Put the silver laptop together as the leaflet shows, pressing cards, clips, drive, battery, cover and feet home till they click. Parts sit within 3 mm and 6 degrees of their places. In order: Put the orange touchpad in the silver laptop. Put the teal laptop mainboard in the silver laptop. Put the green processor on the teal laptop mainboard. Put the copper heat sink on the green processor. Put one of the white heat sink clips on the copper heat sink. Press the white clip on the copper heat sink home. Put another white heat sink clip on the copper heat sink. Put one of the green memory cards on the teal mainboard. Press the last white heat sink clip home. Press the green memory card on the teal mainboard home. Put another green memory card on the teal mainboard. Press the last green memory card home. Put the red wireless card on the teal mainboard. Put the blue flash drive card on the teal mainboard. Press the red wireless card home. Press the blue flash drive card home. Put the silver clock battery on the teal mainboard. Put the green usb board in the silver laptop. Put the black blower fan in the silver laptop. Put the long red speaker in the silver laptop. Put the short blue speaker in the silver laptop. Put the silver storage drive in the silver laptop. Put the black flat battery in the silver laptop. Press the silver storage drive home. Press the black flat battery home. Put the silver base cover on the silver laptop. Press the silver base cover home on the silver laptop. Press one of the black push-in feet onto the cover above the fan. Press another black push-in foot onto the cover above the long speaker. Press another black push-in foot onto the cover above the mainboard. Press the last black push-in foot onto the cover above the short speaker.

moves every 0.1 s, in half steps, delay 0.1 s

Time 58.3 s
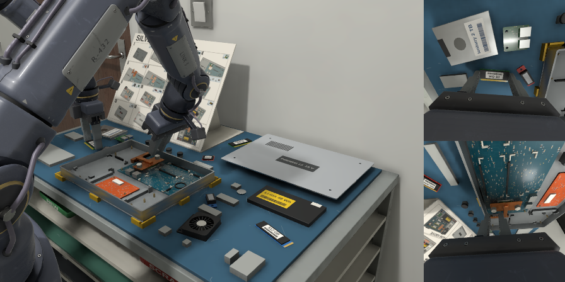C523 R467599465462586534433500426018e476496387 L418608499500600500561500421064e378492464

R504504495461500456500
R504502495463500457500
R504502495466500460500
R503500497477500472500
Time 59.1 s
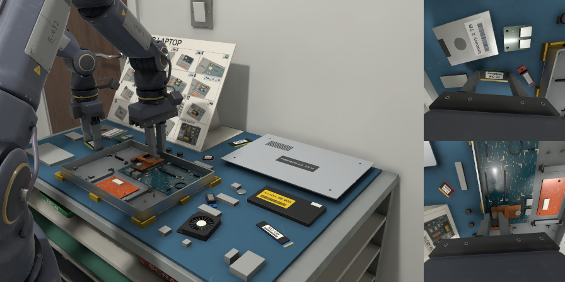C523 R468600464500600500433500426018e446495403 L418608500500600500561500421064e378492464

hold
hold
R499500497
R499506497
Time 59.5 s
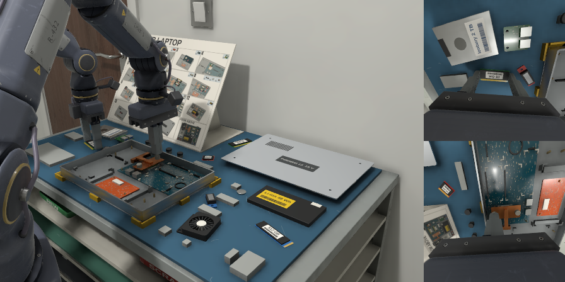C523 R468600464500600500433500426000e446495403 L418608500500600500561500421064e378492464

R499512497
hold
hold
hold
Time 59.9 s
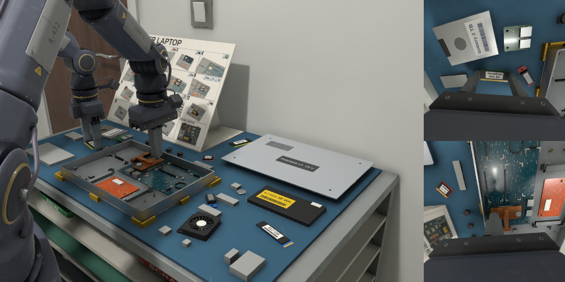C523 R468601464500600500433500426000e446496404 L418608500500600500561500421064e378492464

hold
R501510498
R501518498
R501524498
R501528498
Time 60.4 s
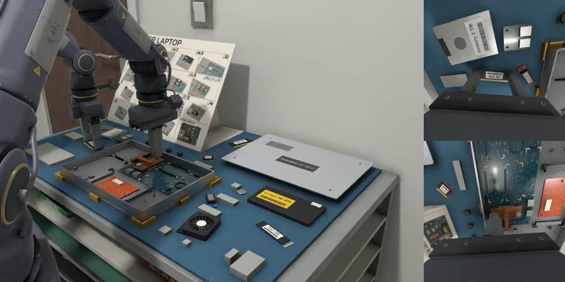C523 R468602464500600500433501426000e446496404 L418608499500600500561500421064e378492464

R501528498 L500500500
R501526498
R501514498
R501504498
R501502498
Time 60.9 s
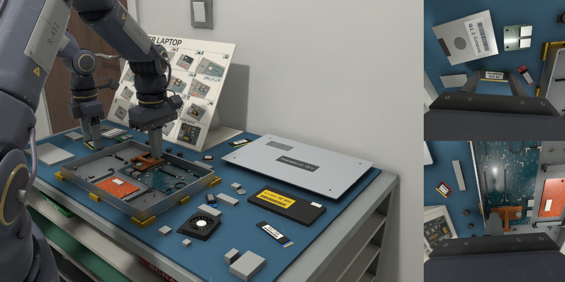C523 R468602464500600500433500426000e446496404 L418608499500600500561500421064e378492464

hold
hold
R499484496 L499480497
R502466488 L501460496500502500500
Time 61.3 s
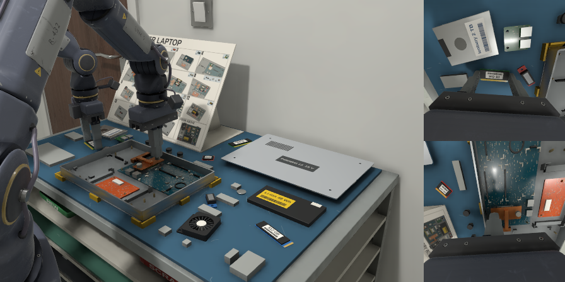C523 R468602464500600500433500426000e446496404 L418608500500600500561500421064e378492464

R506456462 L505436491500508500500
R510460428 L511428485500518500500
R516476394 L529446467502544501500
R522490371 L547474452502572501500
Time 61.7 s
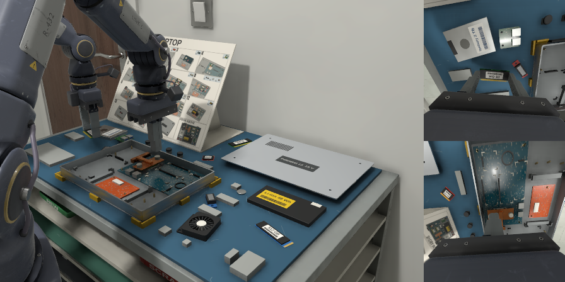C523 R468596459500600500433500425000e446489397 L418599499500600500558500419064e374487460

R522500362 L559494439499588502500
R522500362 L564498436500596500500
R520504362e526466416 L565498434500598500500
R521508360 L565498434500600500500
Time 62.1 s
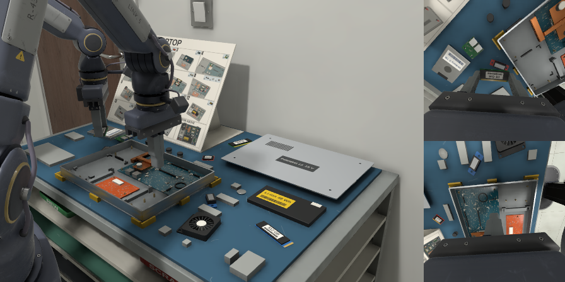C523 R473594430500600501433501426000e449479380 L430594488499600500502500400064e376487459

R520514362 L565498434498600499500
R517518373 L565500434498600499500
R511516403 L563502432500602500500
R508508442 L562504436501598498500
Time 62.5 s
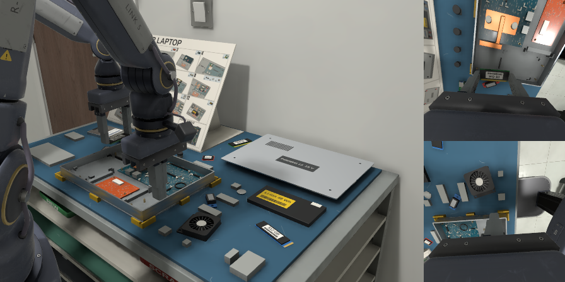C523 R477596405500600501433501426000e454473362 L442594476499600500442499418064e382490460

R504504474 L562508436499600497500
R500500492 L562510436498598499500
L563512434500598500500
L562512436500598500500
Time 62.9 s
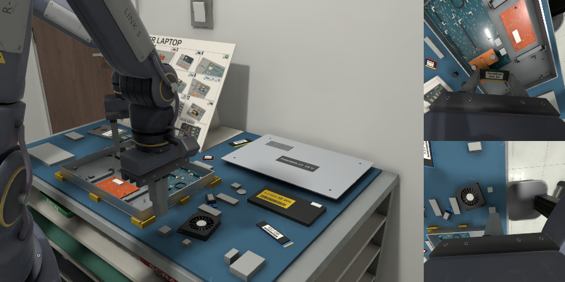C523 R478598395500600500433500426000e455473358 L457596461500600500401499485064e390495461

L561514437500598500500
L558512441498590499500
L541510456499566497500
L523504474501542498500
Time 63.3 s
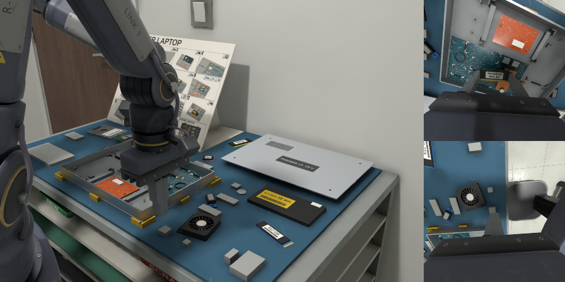C523 R478598395500600500433500426000e455473358 L469599448499600500414499551064e402503461

L510502488501520498500
L502500494
hold
hold
